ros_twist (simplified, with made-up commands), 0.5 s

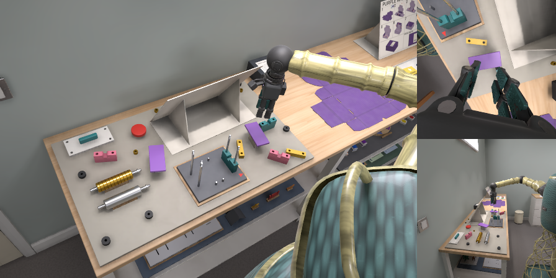R 603 -541 205, 0 1 -100, 69 -73 -1, 36. Base. Camera 130 248 1097, 43 -46 -78, -65 -76 10

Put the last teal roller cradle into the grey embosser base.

twist: {linear: {x: 0.020, y: -0.108, z: -0.091}, angular: {x: 0.00, y: 0.00, z: 0.71}}
gripper: {position: 0.036}
cmd_vel: {linear: {x: 0.000, y: 0.000}, angular: {z: 0.000}}
